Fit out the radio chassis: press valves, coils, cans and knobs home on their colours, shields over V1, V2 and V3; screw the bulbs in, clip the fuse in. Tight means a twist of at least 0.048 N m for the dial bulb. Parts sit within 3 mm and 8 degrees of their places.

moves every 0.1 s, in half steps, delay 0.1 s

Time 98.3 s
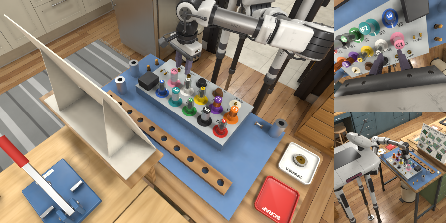C553 R510640402496600497436500577039e599592379

R385500494495498506500
R384502493495496506500
R384502493495496506500
R385502492495498506500
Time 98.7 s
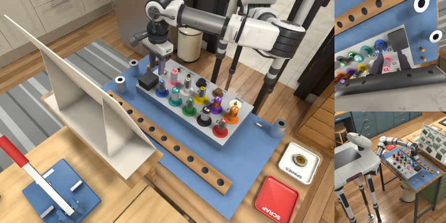C553 R485639400493600494435500576039e577590379

R385500492494498508500
R385504494494498508500
R387510493494498508500
R389528493495498506500
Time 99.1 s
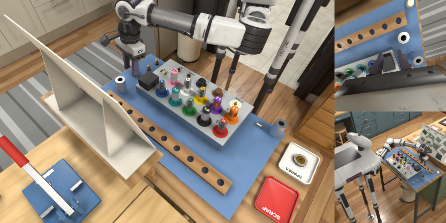C553 R458640399488599490433500575039e551591385

R397546493494498505500
R404564494494498505500
R409572493495498506500
R412576493495498506500
